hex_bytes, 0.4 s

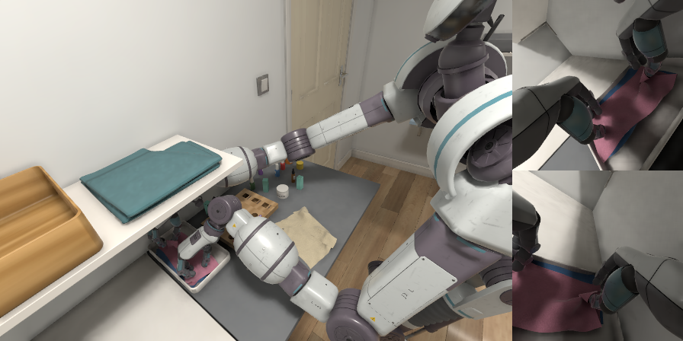R -400 703 604, -11 99 -7, -85 -13 -51, 23, tips 22 37 153, 30 80 155, 5 80 155. L -265 710 486, -6 100 -3, 87 7 48, 25, tips 21 -36 153, 29 -80 155, 6 -81 154. Base. Camera 755, -5 57 82, 100 9 0

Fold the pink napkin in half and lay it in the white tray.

8057F683383980C801CD18008008008008008008008008008028048157DE7F8800CB7800800800800800800800800800800800800
